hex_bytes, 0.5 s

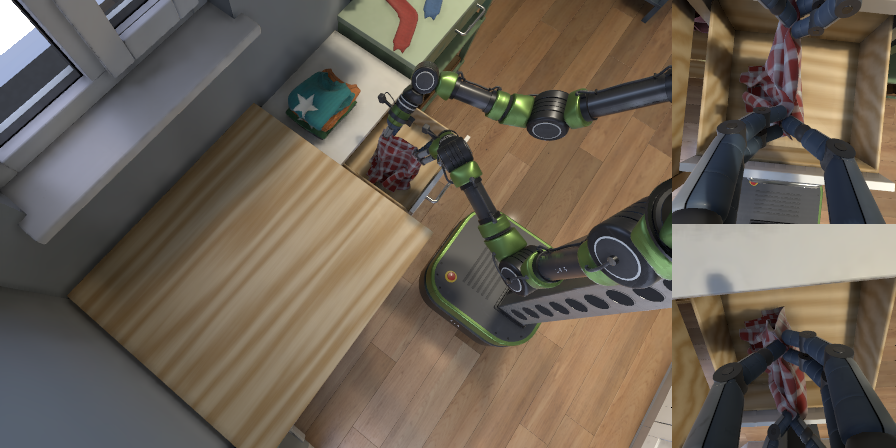R 211 1185 664, -9 99 6, 61 1 79, 0, tips 0 -6 145, 12 6 146, -12 5 146. L 304 1186 591, -36 90 23, 60 4 80, 0, tips 0 6 145, 12 -5 147, -12 -7 145. Base. Camera 1918, 3 96 28, 100 -3 0

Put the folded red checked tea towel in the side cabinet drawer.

7E490D8F9800800800FFF8008008008008008008008008007989198CE800800800FFF800800800800800800800800800800800800
